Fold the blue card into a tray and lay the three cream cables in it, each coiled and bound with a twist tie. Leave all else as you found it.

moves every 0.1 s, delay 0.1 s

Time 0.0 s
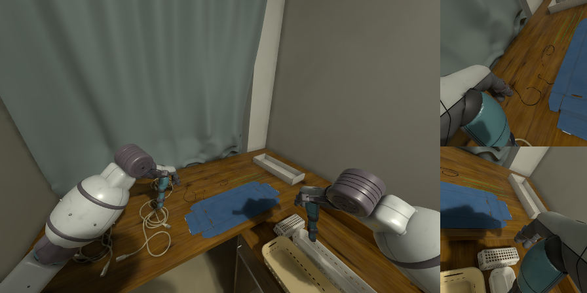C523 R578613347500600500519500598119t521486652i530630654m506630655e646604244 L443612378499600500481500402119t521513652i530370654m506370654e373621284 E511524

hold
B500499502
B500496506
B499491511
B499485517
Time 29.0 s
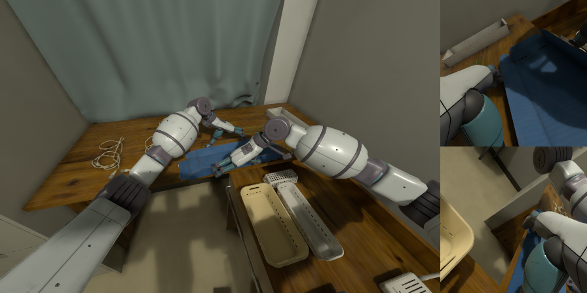C539 R520625362490595530407502464119t525456630i530659630m510662631e637588294 L507628403503600493405500467119t517544630i527339629m506340632e428599308 E491540

R495497520t491501499 L505510489504501501500t514501499i511503503
R495500521m492495503 Lt513501499i510503503
R495503522t491502500 Lt514501499i511503503
R496507519t490502500m494494504 Lt514501499
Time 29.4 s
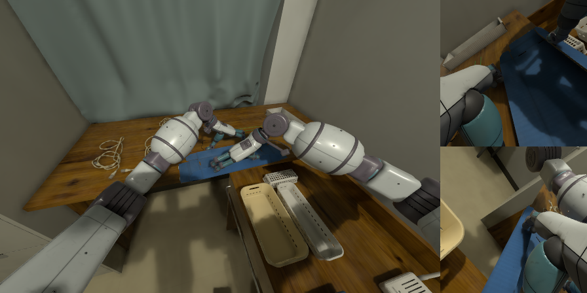C539 R518622368489594533406501465119t525454629i530659630m506662630e634588296 L508629402501600500405501467119t519544630i528340629m506340632e425603305 E491540

R497507512t499500500m502501500 Lt510501498
Rt505499500i494493506m504503499 Li501501501
Ri493491507m505503498 Lt508501498
Rt504499500i492490508 Lt507501498i499500500
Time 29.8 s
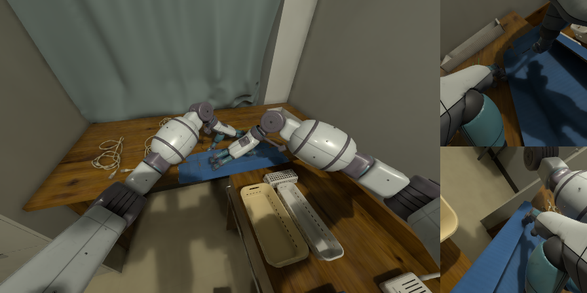C539 R517623371487594531407500462119t516456630i536666625m502658633e631589299 L508630400501600500405500469119t524545630i537342632m506340631e425603305 E491540

R500504504i491489508 Lt506501498i498500500
R501504501i491488508 Li500499500
R505502491500504497500i490487508e509494495 L501503500500498500500t505501498i499500500
R508502481498504496500i490487508e513492492 L501502502499498500500t505501498i499500500
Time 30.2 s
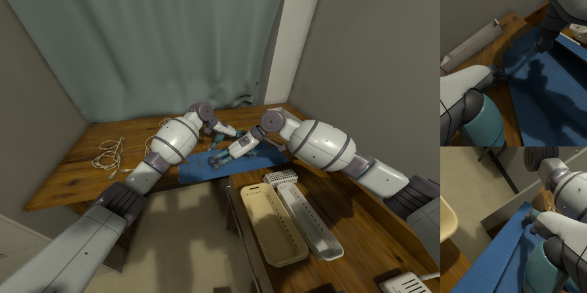C539 R517623371486594531408499461119t522455630i534664628m506660631e631589299 L508630400500600500405500470119t524544630i535341631m506340631e425603305 E491540

R509505478492503495500i493487507e508494495 L499499506497498499500t504501498i498500499
R507510481487502494500i497490506 L498497510495498498500t503501498i496499499
R505516490483501493500i499493504 L497496512495499498500t500501498i496499499
R502518498483501493500i499496503 L498497509495499499500t496501499
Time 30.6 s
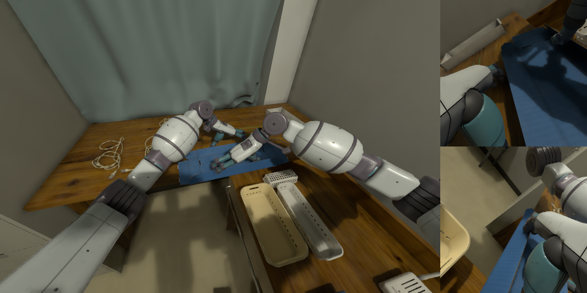C539 R519624362490597521407499463119t522455630i526655633m504661631e634587297 L508629403502600496405500469119t526544631i533341631m506340631e427601307 E491540

R499516505486501494500i500498501 L499497504493499498500t496501499
R498512508490501495500i500499500m501500501 L501497499491500497500t497501499
R498510509494501496500i499501499m502500501 L501496496489500497500
R498509508t498501501i499502499 L502495494489500497500
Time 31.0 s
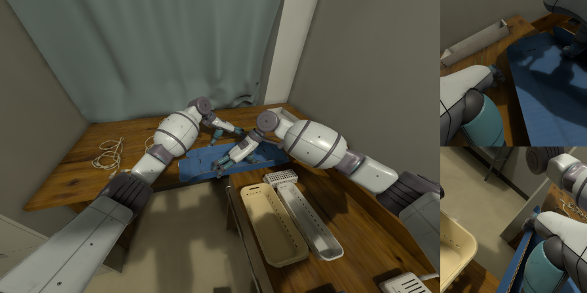C539 R520628362498600502407499464119t523455629i528654634m505661631e627589303 L508628404505599486405500468119t522544630i530340631m506340632e431597310 E491540

Ri499503498 L503495491493500498500
Rt496502501i498503498 L504494488
Ri498503498m501498502 L504494486499500500500
Rt496502501i498504497 L505496485
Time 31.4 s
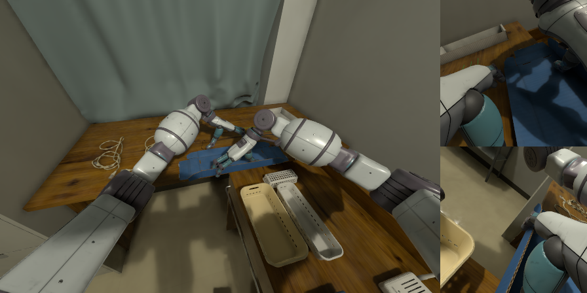C539 R519629363499600500407499464119t524455629i530656633m506662630e625589305 L509625399508597476405500468119t522544630i530340631m506340632e431597310 E491540

Rt496502501i498504497 L505500485
R500509502499500500500t496502501m500497502 L504503486
Ri498503498 L502503492
hold
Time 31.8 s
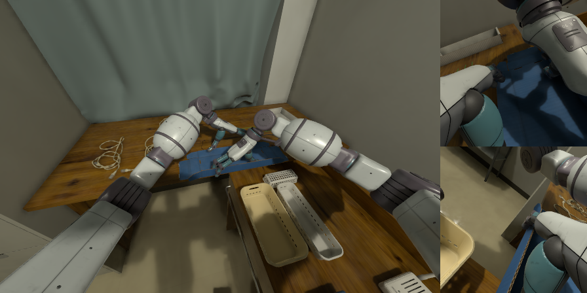C539 R519629364499600500406499465119t522455629i530659631m507662630e625589304 L511624392507597476405499468119t522544630i530340631m506340632e429601307 E491540

Rm500496503
Rm499496503
Rt496503502
hold
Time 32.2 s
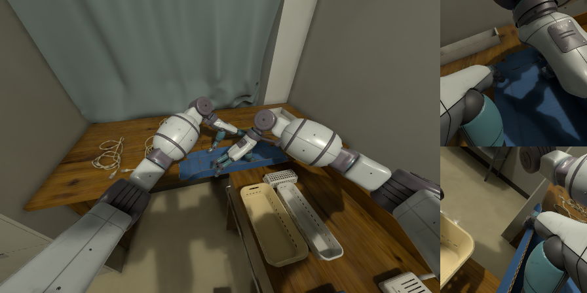C539 R519629364499600500406499465119t522455629i530660630m506662630e625589304 L511624392508597476405499468119t522544630i530340631m506340632e429601307 E491540

Ri498501499m499495504 L500502502
L500503503
hold
Rm499495504
Ri498500499
Rt496504502m499494504
R500508502 L498499508
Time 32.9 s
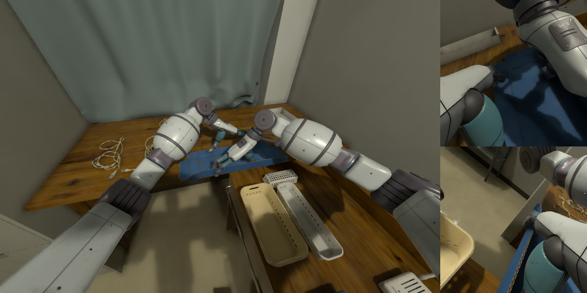C539 R519628364499600500406499465119t522455629i530660630m506661631e625589304 L511624392508597476405499468119t522544630i530340631m506340632e429601307 E491540

R501507502500500500500m498494504 L495496518
R501503500503500501500t497504503 L494492523503500501500
R502495496508500502500t498504503i499500500 L494490520507500502500
R503488492512500503500t499503502m500494503 L495488514510500503500
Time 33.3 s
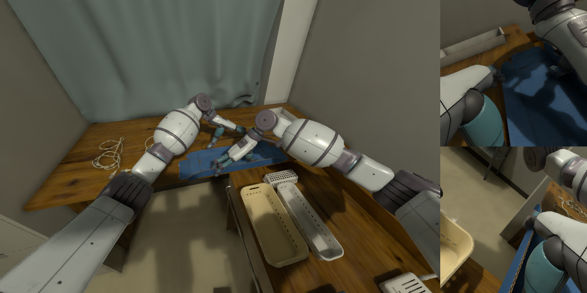C540 R519628363498600504406499465119t519456630i529660629m504660632e626588303 L509622398507597478405499468119t522544630i530340631m506340632e431597309 E491540

R503481489515500505500t502501501m501498501 L496486511512500504500
R504478488516500505500t503498498i501500500m501502498e526489480 L497487510512500504500
R504478489516500505500t503497498i501500501m501504497e525488480 L498487510512500503500
R503485492511499504500m501504497e518491485 L498491508509500502500
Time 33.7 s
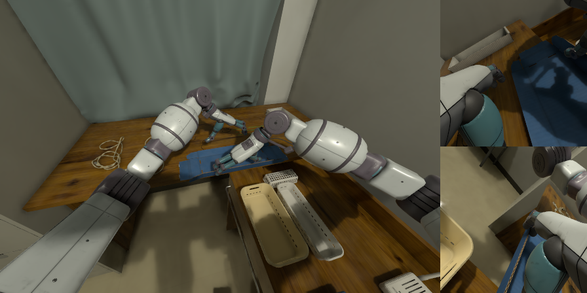C539 R520621360493597522406501465119t519458632i529660630m505656634e635586296 L508617403502600492405500468119t522544630i530340631m506340632e428594310 E491540

R501493496505499502500
hold
Rm500501500 L500501500500500500500
hold
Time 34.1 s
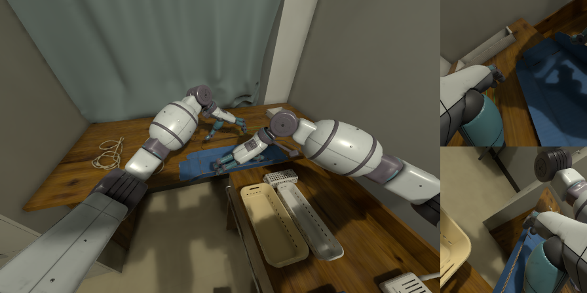C539 R521617358490594532407502464119t521456630i529660631m506660631e640583292 L507614406501600500405500468119t522544630i530340631m506340632e427594310 E491540

R500500500 L500500500
R500503499501501501500 L500503498
R500512492507501502500 L503512490496501499500
R501521486513502503500 L505521482493502498500
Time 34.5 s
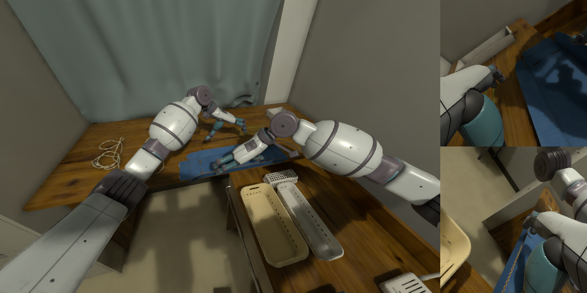C540 R521618358489594534406502465119t521456630i529660631m506661631e640583292 L507615405501600500405500469119t522544630i530340631m506340632e427594310 E491540

R502525482515502504500 L507524479492502498500e499514492
R502525484514502504500 L506522480493502498500
R501525490511502502500m499495504 L505521485495501498500
R500525496509503500500m498491506 L503521490496499499500t510500501
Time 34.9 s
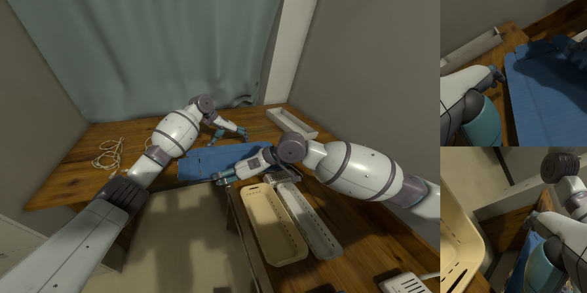C539 R521626352483584551406501467119t521456630i529660631m508668626e648584281 L509623397502599489404499473119t512544629i530340631m506340632e427599308 E491540

R499523502507504499500m497487508 L502519495t512500501
R499521505506504498500m495485510 L501517497499497498500t515501501
R498518505505503499500 L501515498t513500500
R498513501504502500500m501500500 L499512498t501500500
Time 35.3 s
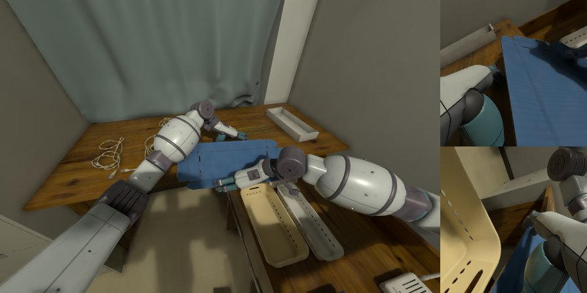C540 R521634352483579559405503468119t521455630i530660630m505657634e650587275 L510629394504599487404500473119t524545630i530340630m507339630e428602306 E491540

R499508500503502500500m501504498 L501510494499500501500t497500500
R500504503i499499500m501504497 L502509491t495500500
R498502511m501504498 Lm501504503
R496500519i498498501
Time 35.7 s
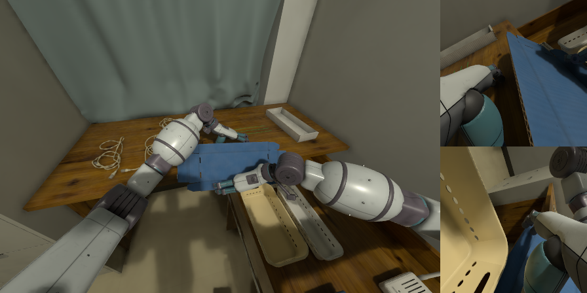C539 R520636352483577562405504470119t521455630i532661629m506660632e650589274 L511630392505599488404501473119t520545629i530340630m504336629e426605304 E491540

R496497522i496497502m500501500 Lt501499501m502506505
R496491522m500499500 L500509499m502507505
R497483518499503500500i493496502 Lt502499501
R498476513498502499500i497496502 Lm503508506
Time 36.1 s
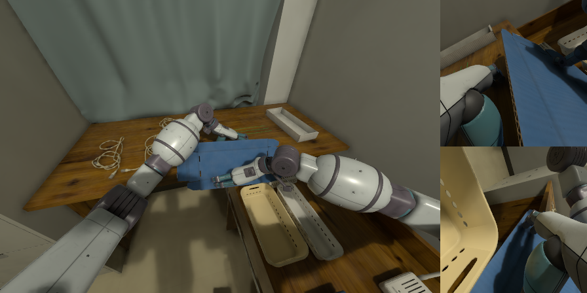C539 R518633359483577562405504469119t523455629i530660630m506661631e647590278 L511630392505599488404501472119t519545629i530340630m504336629e426605304 E491540

R498471511497501499500 Lt503499501m503509506
R498470510495500499500i501501500 Lm503510506
R497471512493500498500i502502499
R496472516492500498500 L500509498t503498501m503511506
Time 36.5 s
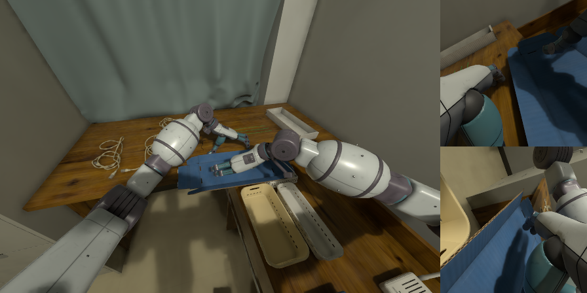C539 R518622363485580558405504470119t521455630i528658631m506660631e645588283 L511630392505599488404501472119t520545629i530340630m505336630e426605304 E491540

R496474519492500498500e484491526 Lm503512506
R495476521492500498500e483491526 Lt503498501m503512507
R495478523493500498500 Lm503512507
R495486519495500499500 Lt503498502m502512507
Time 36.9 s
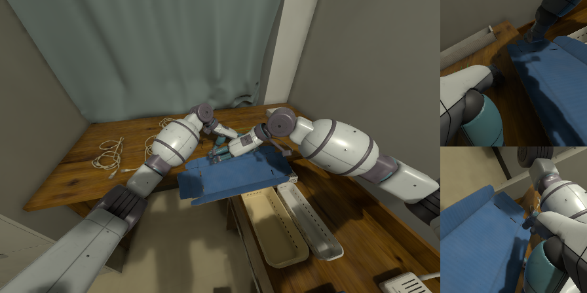C539 R516611371487587548405503469119t521455630i530659630m506660631e638585294 L511630392505599488404502472119t521545629i530340630m506338630e426605304 E491540

R501508497502500500500 Lm502512507
R507531474508501502500 Lt503498502
R510545466512500503500 Lm501512507
R508547471512500503500 Lm500512506
